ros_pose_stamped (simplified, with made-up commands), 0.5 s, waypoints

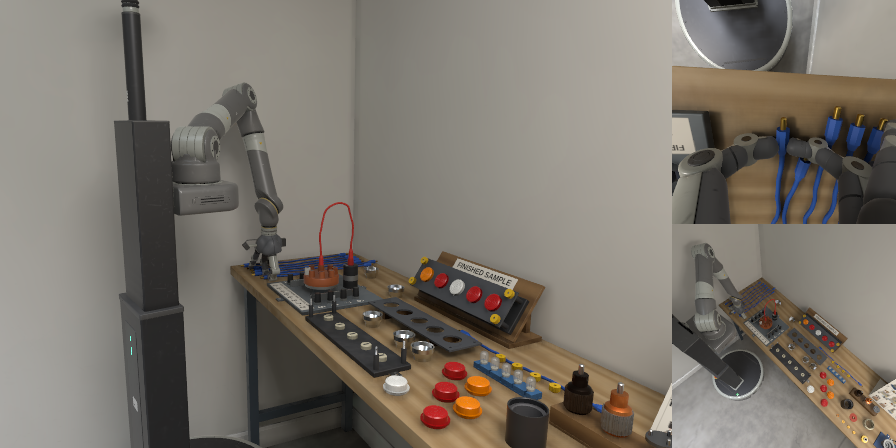R 389 171 -10, 1 6 -100, 16 98 6, 8, tips 0 -18 155, 30 125 157, 0 13 158, -30 122 159. Base. Camera -526 -1517 558, 58 80 -18, 81 -59 1
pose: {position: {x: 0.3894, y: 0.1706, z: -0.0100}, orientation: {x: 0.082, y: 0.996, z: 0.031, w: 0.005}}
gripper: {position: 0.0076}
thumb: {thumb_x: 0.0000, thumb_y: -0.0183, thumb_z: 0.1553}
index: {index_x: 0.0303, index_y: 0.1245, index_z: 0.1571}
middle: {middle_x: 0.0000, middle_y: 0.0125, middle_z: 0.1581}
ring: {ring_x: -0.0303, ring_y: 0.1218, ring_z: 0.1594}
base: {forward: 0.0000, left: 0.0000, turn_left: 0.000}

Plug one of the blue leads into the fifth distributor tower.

pose: {position: {x: 0.3885, y: 0.1699, z: -0.0099}, orientation: {x: 0.083, y: 0.996, z: 0.025, w: 0.004}}
gripper: {position: 0.0000}
thumb: {thumb_x: 0.0000, thumb_y: -0.0005, thumb_z: 0.1465}
index: {index_x: 0.0303, index_y: 0.1125, index_z: 0.1670}
middle: {middle_x: 0.0000, middle_y: -0.0162, middle_z: 0.1384}
ring: {ring_x: -0.0303, ring_y: 0.1114, ring_z: 0.1673}
